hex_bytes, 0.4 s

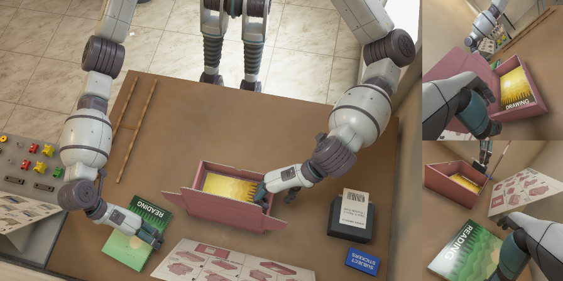R -349 1244 293, -1 100 -5, 88 -1 -47, 119, tips 22 -36 138, 30 152 138, 6 152 139. L 96 1146 351, -7 96 -25, 99 9 7, 46, tips 22 -25 153, 30 -91 155, 6 -91 154. Base. Camera 2087, -8 90 43, 100 8 0

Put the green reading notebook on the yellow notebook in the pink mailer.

7FD7FE8708008008000008008007FA7FF7DF81A8017CF8288008008008008008009D5800800800800800800800800800800800800
